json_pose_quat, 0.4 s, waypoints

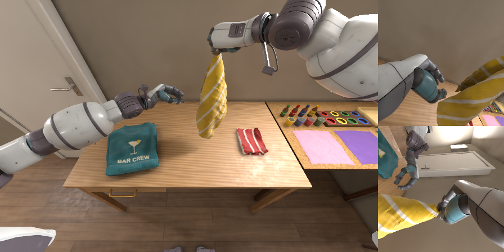R 662 -107 1349, 83 5 -56, 8 98 20, 0, tips 19 50 153, 31 63 155, 5 60 155. L 665 44 1122, 14 -90 -42, -99 -15 0, 22, tips 22 -38 152, 30 -80 153, 6 -81 154. Base. Head 0 49. Camera 106 0 1546, 66 0 -75, 0 -100 0
{"right": {"position": [0.662, -0.107, 1.349], "rotation": [0.462, 0.085, 0.880, 0.072], "gripper": 0.000, "thumb": [0.019, 0.050, 0.153], "index": [0.031, 0.063, 0.155], "middle": [0.005, 0.060, 0.155]}, "left": {"position": [0.665, 0.044, 1.122], "rotation": [0.349, 0.640, -0.549, 0.408], "gripper": 0.022, "thumb": [0.022, -0.038, 0.152], "index": [0.030, -0.080, 0.153], "middle": [0.006, -0.081, 0.154]}, "base": [0.000, 0.000, 0.000], "head": [0.001, 0.848]}

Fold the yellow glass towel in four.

{"right": {"thumb": [0.025, 0.080, 0.140], "index": [0.028, 0.041, 0.146], "middle": [0.007, 0.051, 0.149]}, "left": {"position": [0.694, 0.009, 1.119], "rotation": [0.361, 0.627, -0.562, 0.401], "gripper": 0.023, "thumb": [0.022, -0.035, 0.153], "index": [0.030, -0.081, 0.154], "middle": [0.006, -0.081, 0.155]}}
